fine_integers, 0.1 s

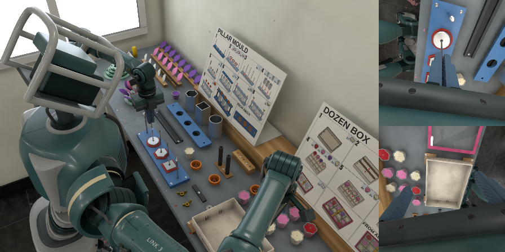R 395 -387 232, 0 0 -100, -94 -34 0, 110. L 332 238 138, 1 -2 -100, 100 0 1, 3. Base. Camera -9 -725 992, 35 66 -66, 88 -48 -1
39472,-38689,23182,25730,-18024,39,11000,33186,23787,13754,22102,22119,-110,281,0,0,0

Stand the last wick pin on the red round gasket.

39478,-38695,23173,25730,-18024,38,11000,33183,23793,13091,22101,22111,-97,0,2,-7,0
